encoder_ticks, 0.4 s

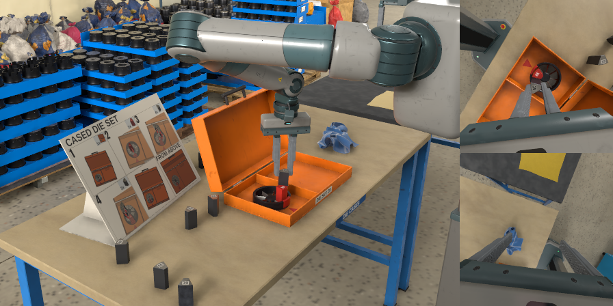R joints 114 79 -98 112 -80 102 -76, 469 -500 1159, 0 0 -100, -94 -35 0, 128. L joints 96 36 -126 135 -111 64 67, 403 173 902, 0 0 -100, 58 81 0, 27. Torso joints 786. Base. Camera -526 1278 1589, 66 -63 -40, -69 -72 0
3340,2949,934,3326,1135,3211,1179,128,3139,2461,615,3583,784,2778,2806,27,786,0,0,2048

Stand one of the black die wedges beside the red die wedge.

3340,2950,934,3327,1134,3210,1178,128,3063,2467,633,3553,730,2793,2798,0,787,0,0,2048
